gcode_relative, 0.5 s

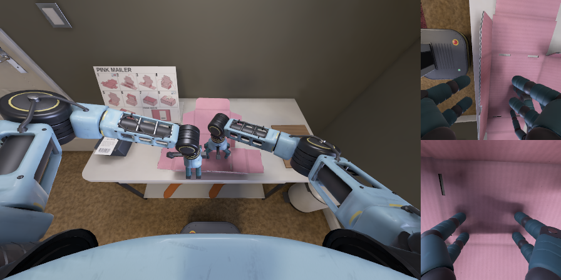R 472 -32 17, 1 0 -100, 0 100 0, 73, tips 18 -46 131, 19 44 131, -19 44 131, -19 -45 131. L 376 63 84, 9 -1 -100, 100 1 9, 56, tips 19 37 119, 19 -36 118, -19 -36 118, -19 36 118. Base. Head 0 55. Camera 123 1 637, 57 0 -82, 0 -100 0

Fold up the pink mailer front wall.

T1 G91 G1 X0.0 Y0.0 Z0.0 A0.0 B0.0 C0.0 S79.5
T2 G91 G1 X19.1 Y6.8 Z7.1 A-0.5 B1.5 C29.0 S70.8
T2 M100 (thumb) 0.0 6.4 10.1
T2 M100 (index) 0.0 -8.1 11.8
T2 M100 (middle) 0.0 -8.0 11.3
T2 M100 (ring) 0.0 8.1 11.8
